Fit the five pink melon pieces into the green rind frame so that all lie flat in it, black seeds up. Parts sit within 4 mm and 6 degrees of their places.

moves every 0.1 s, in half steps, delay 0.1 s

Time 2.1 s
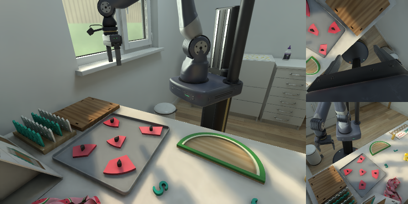C527 R451546441501600501440500580091e522444456

R480538409500468500460
R479540402497466501460
R480540400497466501460
R480540400499466502466
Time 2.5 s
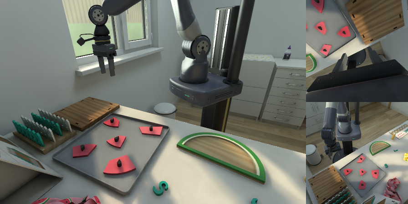C527 R447555420501600501422500563055e512449446

R478540399499468502500
R478540399497468501500
R478540399498466499500
R478540399498466499500
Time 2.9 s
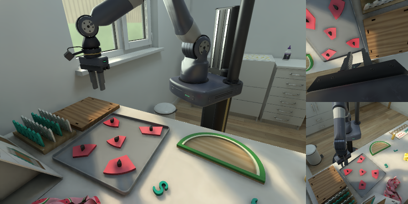C527 R442564398501600501409501541030e503459434

R478542399499466502500
R477540401499468502500
R478540399497468501500
R480546404497466501500
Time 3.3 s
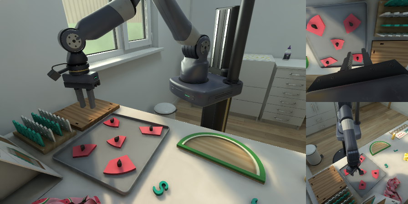C527 R437573375501600501401501517030e496473420

R483558423497466501500
R486570442499468502500
R492568468499474502500
R498558488497478501500
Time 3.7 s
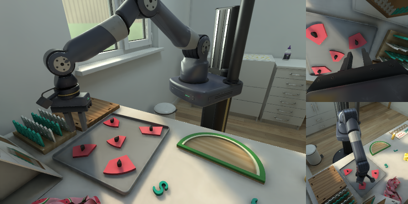C527 R435588362500600501400500493030e491488410

R498544499497488501500
R499530502
R501518503
R501508503
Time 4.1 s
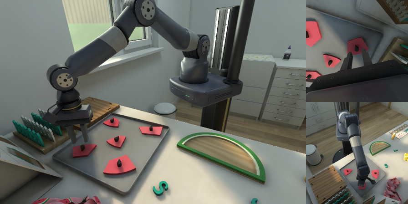C527 R435595361500600500401500488030e489492409

hold
R501500503
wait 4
R501498503
R500496504
hold
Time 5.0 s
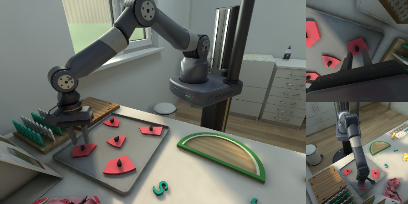C527 R435596361500600500401500488030e489492409

R501498503
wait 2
R503512503
R504526506
R505528504
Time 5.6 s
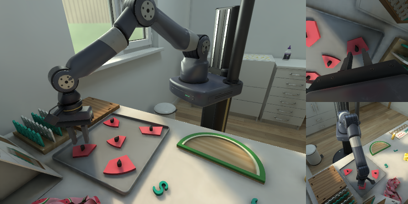C527 R435598362500600500401500488030e489493409

R501520503
R501508503
R501502503
hold
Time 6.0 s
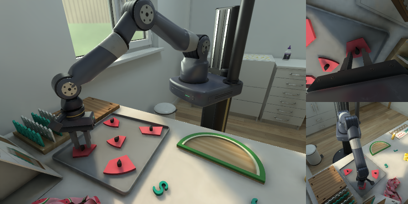C527 R435602362500600500401500488030e488495408

R500498500500500500470
hold
hold
hold
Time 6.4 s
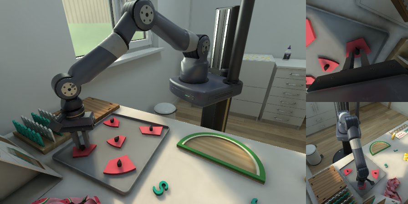C527 R435602362500600500401500488014e488495408

hold
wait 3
R501478503
R506454502500502500500
R520434500500510500500
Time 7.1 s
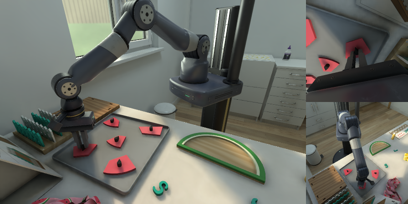C527 R435599362500600500401500488012e489492409

R538430497500520500500
R567452491500530500500
R593478485500538500500
R605494484500540500500
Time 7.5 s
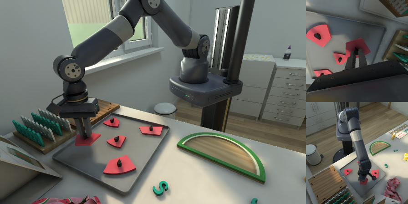C527 R446587360499600500400499506012e499479409

R606498486499540497500
R606498486499542497500
R604498486499542497500
R607498485498542499500
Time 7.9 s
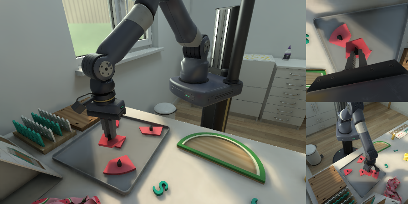C527 R469587357500600500407500537012e510471407

R604498486500540500500
R604498486501540498500
R604500486499540497500
R606498486498542499500
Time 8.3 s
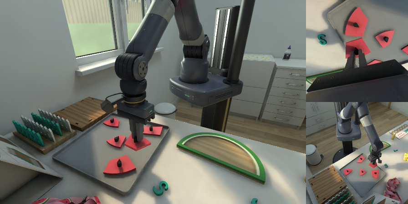C527 R492587354500600500423500563012e522466405

R604498486498542499500
R604498486499540497500
R604498486499540497500
R603498487501542498500
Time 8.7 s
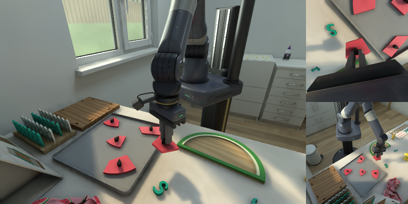C527 R515587350500600500446500584012e534463403

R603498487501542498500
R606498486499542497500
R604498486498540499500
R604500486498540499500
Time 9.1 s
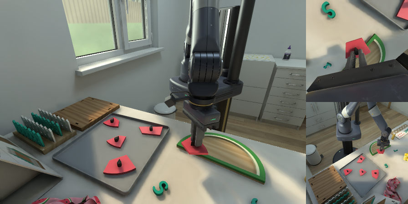C527 R538587347500600500475500597012e546462401

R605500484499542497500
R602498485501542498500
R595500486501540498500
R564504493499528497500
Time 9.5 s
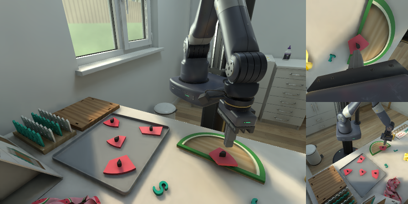C527 R561587344499600500506500600000e558463399

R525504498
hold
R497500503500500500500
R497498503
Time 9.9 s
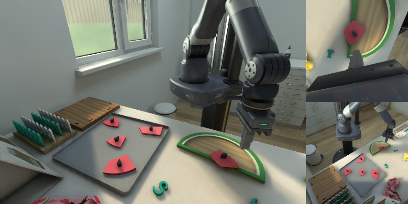C527 R567588343500600500514500599000e560464398

hold
R499500502500498500530
R490506504497486503500
R475512507491470507500
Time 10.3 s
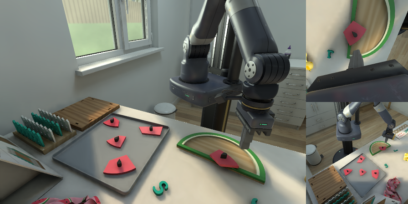C527 R566588343500600499512501599007e560464398

R468514508489462511500
R466514509488460512500
R467514510490460513500
R468514508492462514500
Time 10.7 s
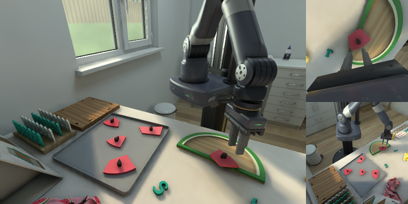C527 R559592345493599491484508598030e558463399

R478512506493474510500
R492508503
hold
hold
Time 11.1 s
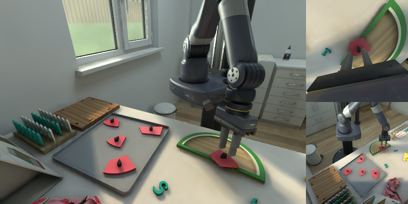C527 R556594346490598486468510594030e558464399

hold
R502512505
R505524509503500499500
R502526505
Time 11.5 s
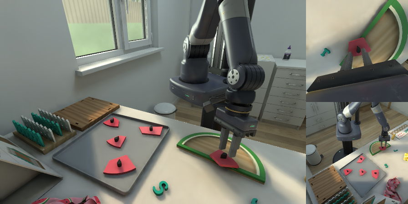C527 R556597346490599487468510594030e558465397

R500520500
R497510501
R499502502
hold
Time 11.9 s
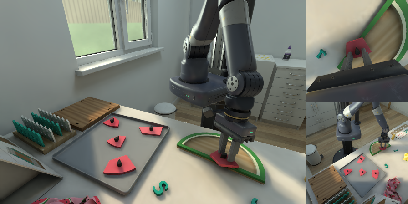C527 R556600346490599487468509594030e558467395

R499498502500500500470
hold
hold
hold
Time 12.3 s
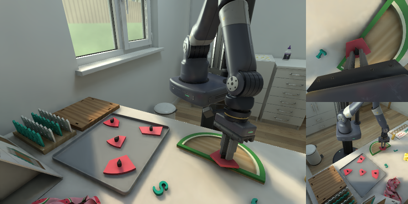C527 R556600346490599487468509594013e558467395

hold
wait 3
R502480501
R507464499500502500500
R523472497502520494500
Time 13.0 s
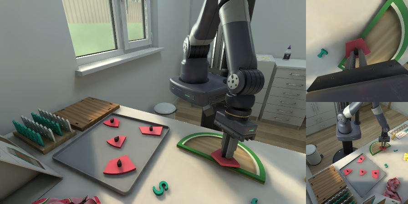C527 R557596346490599487469509595012e558465397

R539488490505538489500
R547498487507546488500
R546500489508546486500
R539500490510546487500
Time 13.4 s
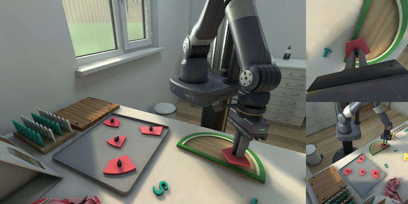C527 R566595343495600494501506600012e562467396

R528502495509544489500
R516500498505526493500
R504498502502508496500
R499498502
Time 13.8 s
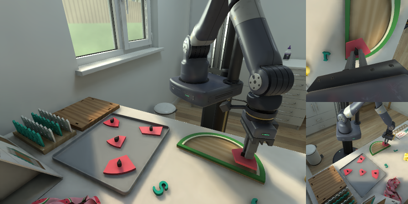C527 R570595343500600500522500598012e562468394

R499500502500500500500
hold
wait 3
R497498501
hold
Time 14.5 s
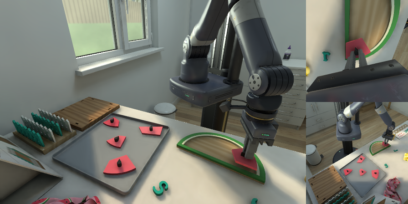C527 R570595343500600500522500598012e562469394

hold
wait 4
R504512506
R509524510
R507524509
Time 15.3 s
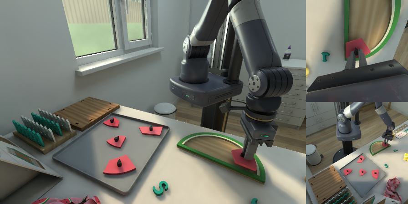C527 R571598343500600500522500598012e563470393

R503518503
R503512499
R504506495
R502502496
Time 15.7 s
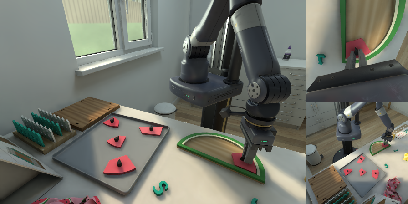C527 R572601343500600500522500598012e564472391

R501502498
R500502500
hold
hold
R500500500498500499518
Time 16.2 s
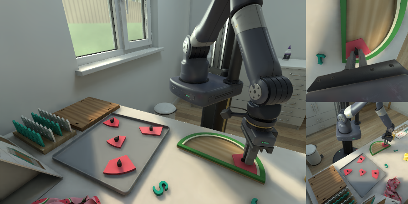C527 R572601343500600500522500598012e564473391

hold
R499500502
hold
R498488504500494500500
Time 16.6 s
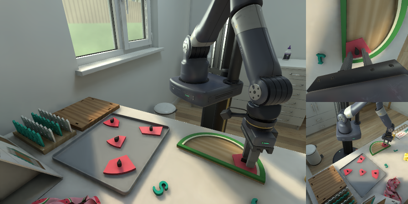C527 R572601343500600500522500598030e564473391

R497468503500482500500
R480450502500470500500
R454442502499458502500
R429452502499452502500
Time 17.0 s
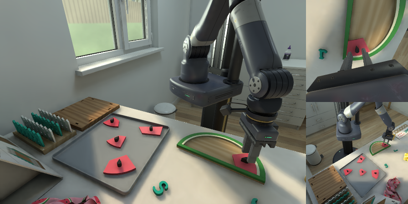C527 R569594343500600500505500600030e560466396

R412476502500452500500
R402492501500450500500
R400498501501450503500
R400500501501450503500
